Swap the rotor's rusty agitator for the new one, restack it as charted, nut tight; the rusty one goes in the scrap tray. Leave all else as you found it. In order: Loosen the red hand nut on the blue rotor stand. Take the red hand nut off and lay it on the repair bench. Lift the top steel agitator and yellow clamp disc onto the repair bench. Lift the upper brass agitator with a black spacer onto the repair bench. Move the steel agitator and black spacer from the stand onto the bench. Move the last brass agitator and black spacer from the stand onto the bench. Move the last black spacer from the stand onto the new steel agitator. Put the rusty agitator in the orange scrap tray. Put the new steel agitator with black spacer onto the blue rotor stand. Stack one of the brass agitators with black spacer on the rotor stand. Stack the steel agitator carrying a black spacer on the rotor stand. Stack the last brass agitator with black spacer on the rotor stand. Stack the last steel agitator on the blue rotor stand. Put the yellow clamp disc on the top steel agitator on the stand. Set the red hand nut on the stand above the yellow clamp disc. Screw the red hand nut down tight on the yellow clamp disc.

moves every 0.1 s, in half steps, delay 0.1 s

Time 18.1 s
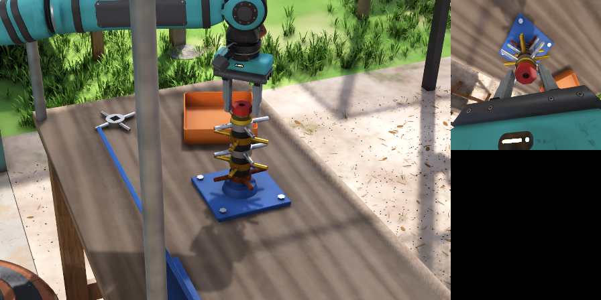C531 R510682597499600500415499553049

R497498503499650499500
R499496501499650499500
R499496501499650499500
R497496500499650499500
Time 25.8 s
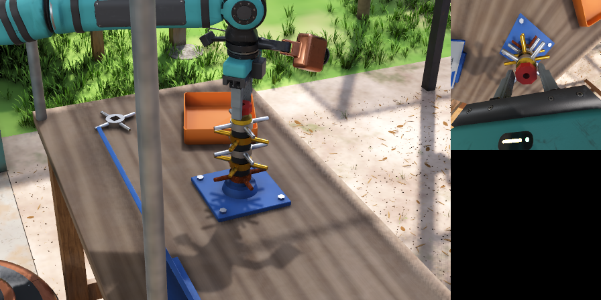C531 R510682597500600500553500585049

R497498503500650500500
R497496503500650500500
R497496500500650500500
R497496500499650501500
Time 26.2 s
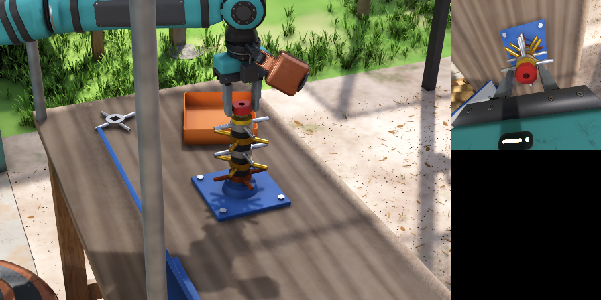C531 R510682597500600500598500518049

R497498500499650501500
R499498501499650501500
R497498503500650500500
R497496503500646500500
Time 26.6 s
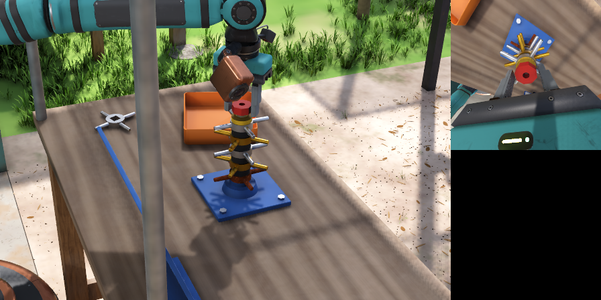C531 R510682597500600500579500439049

R496496501500618500500
R497496500500584500500
R497498500500546500500
hold
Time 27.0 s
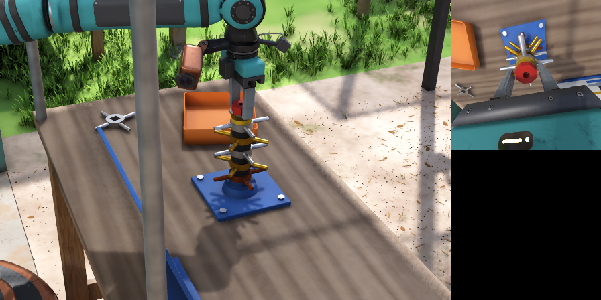C531 R510682597500600500534500406049

hold
R499498501500502500477
hold
hold
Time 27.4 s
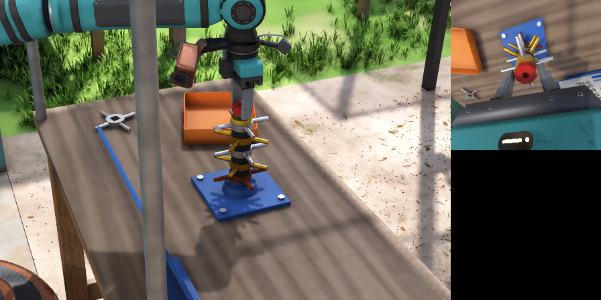C531 R510682597500600500533500405038

hold
hold
hold
R499496501500454500500
R499496501500406500500
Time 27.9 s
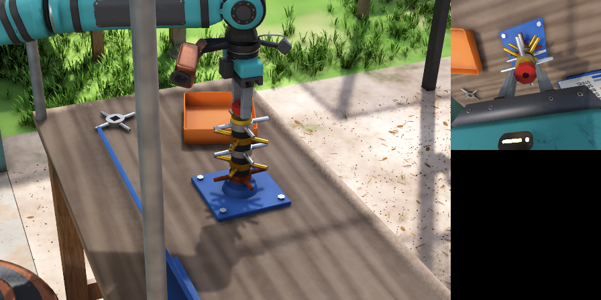C531 R510682597500600500537500407038

R497496503500370500500
R497496503500356500500
R497496503500352500500
R497496503500348500500
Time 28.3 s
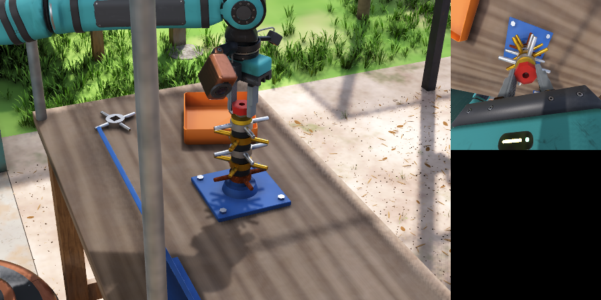C531 R510682597500600500590500456038

R496496501500348500500
R496496501500348500500
R496496501500348500500
R496496501500348500500
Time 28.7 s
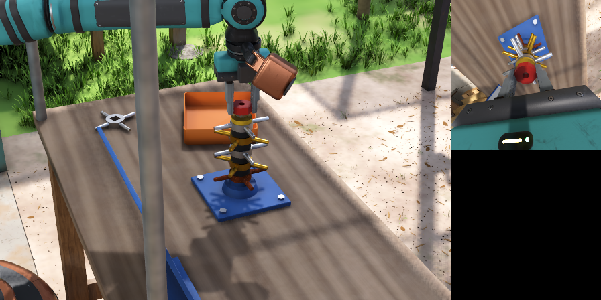C531 R510682597500600500593500538038

R494496503500348500500
R494496503500350500500
R494496503500350500500
R494496503500350500500
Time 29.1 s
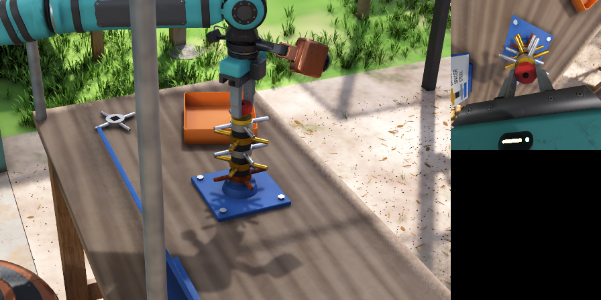C531 R510682597500600500534500594038

R494496503500348500500
R494496500500348500500
R494496500500348500500
R494496500500348500500
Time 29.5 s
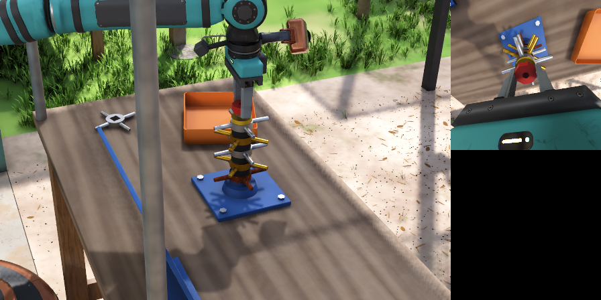C531 R510682597500600500453500588038

R494496500500348500500
R494496500500348500500
R494496500500350500500
R494496500500350500500
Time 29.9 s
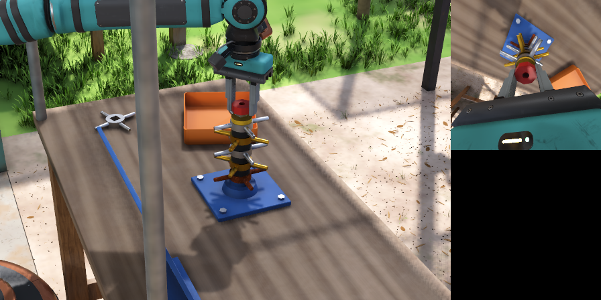C531 R510682597500600500403500524038

R494496500500350500500
R496496498500348500500
R497496500500348500500
R497496500500354500500
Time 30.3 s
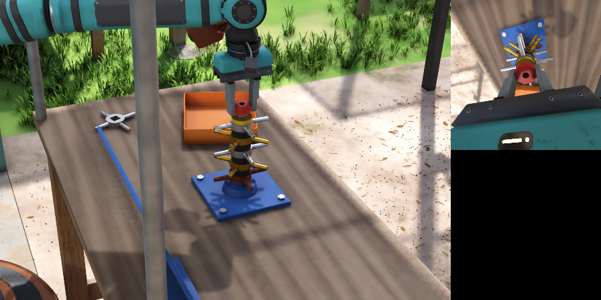C531 R510682597500600500423500436038

R497496500500382500500
R497496500500418500511
R497498500500454500500
R497498500500478500500
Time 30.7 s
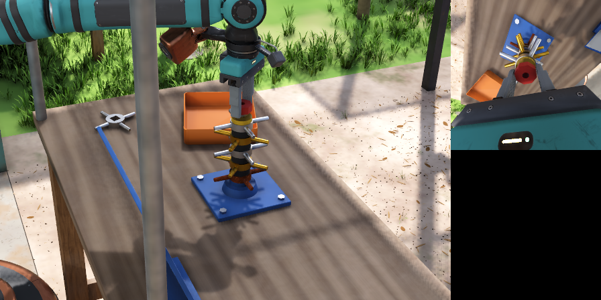C531 R510682597500600500458500409049

hold
hold
hold
hold
R496496501500546500500
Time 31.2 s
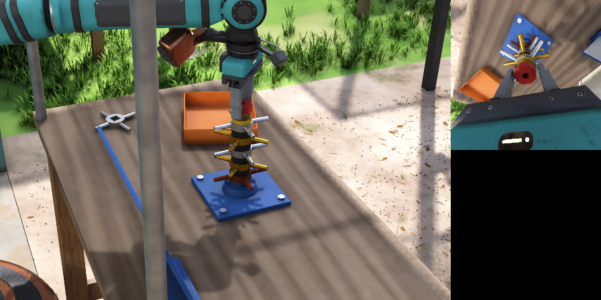C531 R510682597500600500462500408049

R496496501500594500500
R499496501500630500500
R499496501499644499500
R499498501499648499500
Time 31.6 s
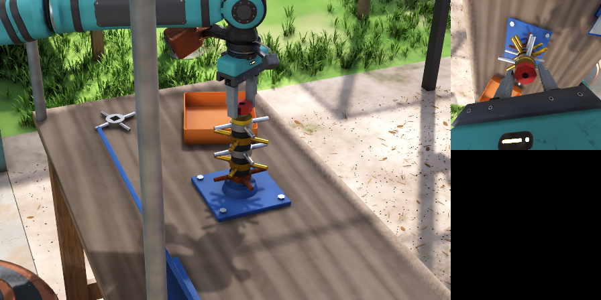C531 R510682597500600500423499436049

R496498501500650497500
R496498501501650499500
R497496500501650499500
R497496500501650499500
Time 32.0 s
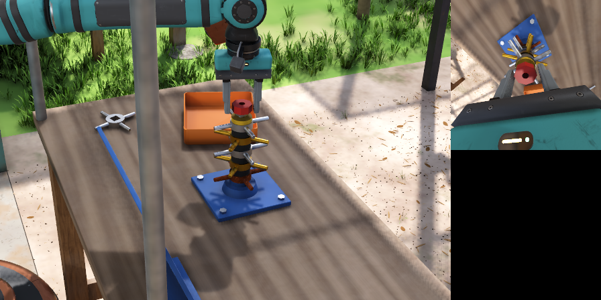C531 R510682597500600500401500514049

R497496500499650499500
R496498501499650499500
R497498503499650499500
R497498503500650497500
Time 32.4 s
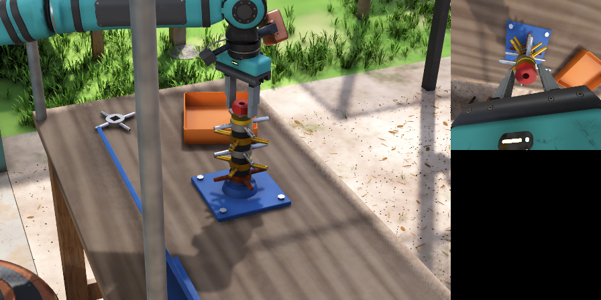C531 R510682597499600500453500588049

R499496501500650497500
R497496500499650499500
R497496500500650500500
R497498503500650500500
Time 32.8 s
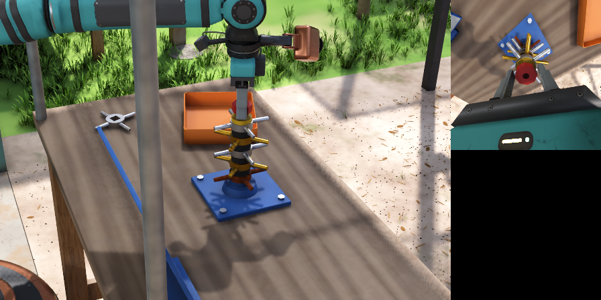C531 R510682597500600500534500594049

R497498503499650499500
R496498501499650499500
R497496500497650500500
R497496500500650500500
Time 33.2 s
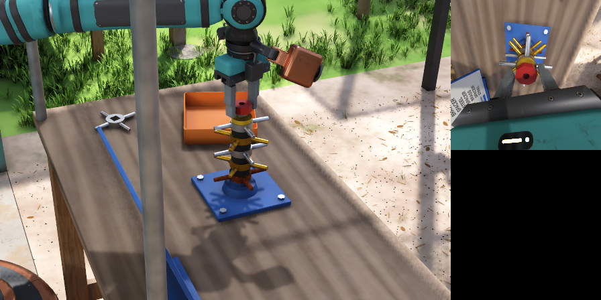C531 R510682597500600500588500547049

R499496501500646500500
R499498501500626500500
R499498501499600501500
R499498501499564501500
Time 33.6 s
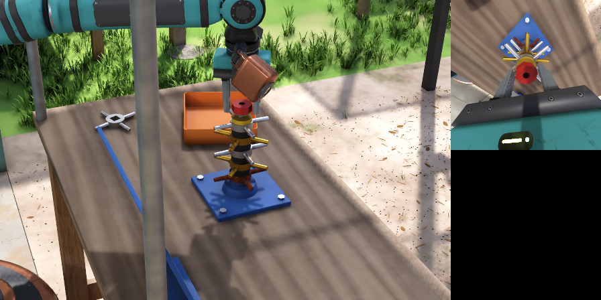C531 R510682597501600500596500472049

hold
R496496501
R496496501500504500477
hold
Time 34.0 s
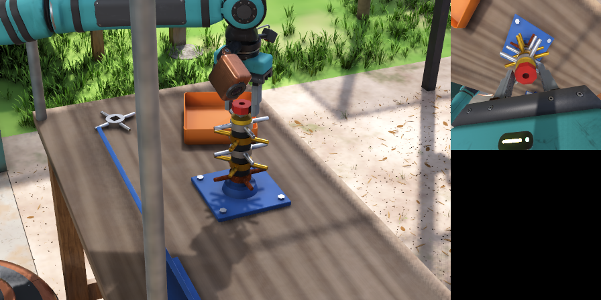C531 R510682597500600500588500453048

hold
hold
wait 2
R496496501500452500500
R496496501500406500500
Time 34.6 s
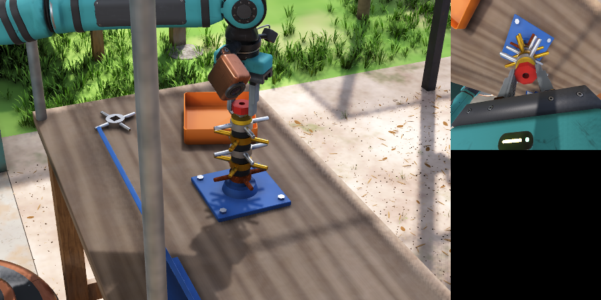C531 R510682597500600500588500453038

R496496501500368500500
R496496501500356500500
R496496501500350500500
R496496501500348500500
